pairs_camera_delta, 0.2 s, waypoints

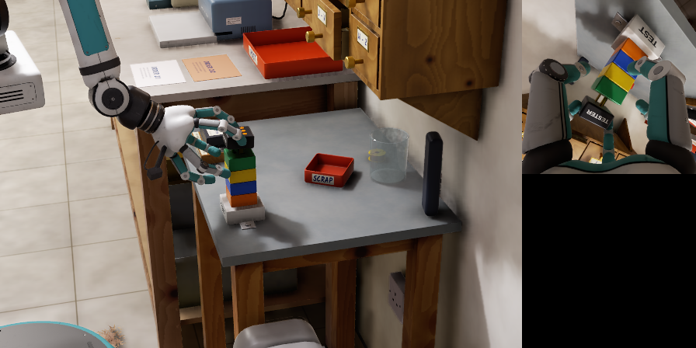R -73 -39 1704, 82 42 38, -4 -63 78, 97, tips 0 -56 147, 53 -17 147, 33 46 147, -35 46 146, -55 -17 146. Base. Camera 872, -3 -89 -45

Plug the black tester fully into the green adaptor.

position x=-1 y=+1 z=+0 rotation rx=-0.1 ry=-0.3 rz=+0.5 grip=-15 thumb thumb_x=+0 thumb_y=-1 thumb_z=+0 index index_x=+0 index_y=+0 index_z=+0 middle middle_x=+0 middle_y=+0 middle_z=+0 ring ring_x=+6 ring_y=-7 ring_z=+0 little little_x=+8 little_y=+3 little_z=+0 | base forward=+0 left=+0 turn_left=+0.0
